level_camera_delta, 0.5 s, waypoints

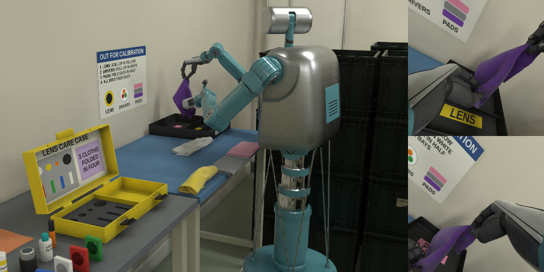R -92 352 2508, -31 94 14, -86 -34 38, 0, tips 16 43 122, 19 58 125, 4 56 124. L -62 491 2452, 12 36 93, 97 -25 -3, 1, tips 17 -42 122, 22 -59 124, 4 -57 124. Base. Camera 1462, 0 26 97, 100 -1 0

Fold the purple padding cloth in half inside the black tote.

R496508518500501501500t503521490i501481492m501493496 L479495490477518516499t501480491i498515494m500507497 B500500500
